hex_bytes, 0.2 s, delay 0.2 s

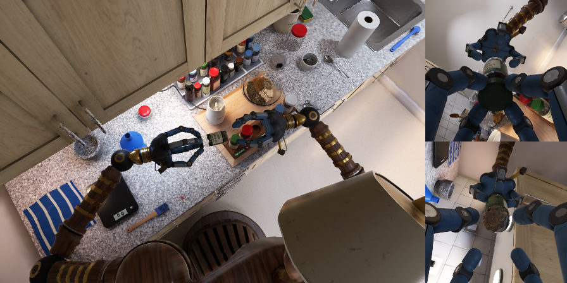R 139 1003 393, -97 0 -25, -10 -91 40, 67, tips 0 -43 179, 43 0 179, 0 43 179, -43 0 179. L -21 1003 351, 97 0 25, 25 14 -96, 39, tips 0 28 178, 30 0 178, 0 -30 178, -29 0 178. Base. Camera 1333, 3 94 34, 100 -3 0

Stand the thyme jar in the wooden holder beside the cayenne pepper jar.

80180493B800800800A81800800800800800800800800800800800800800800800800800800E0D800800800800800800800800800800800800800800800
